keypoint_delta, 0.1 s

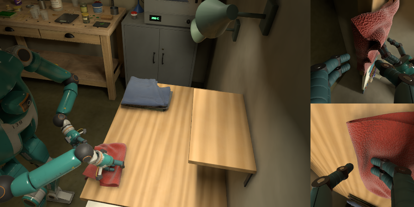R -154 942 608, 44 85 29, -90 40 17, 36, tips 0 -27 145, 12 26 146, -12 25 147. L -320 973 699, 68 39 -62, 43 -90 -10, 52, tips 0 35 145, 12 -34 147, -12 -34 147. Base. Camera 1783, 2 66 75, 100 -3 0

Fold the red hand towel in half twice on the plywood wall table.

R500502499505498500497502501t500500500i500503501m500500500 L498500500502497500498505501t500501500i500500500m500499500
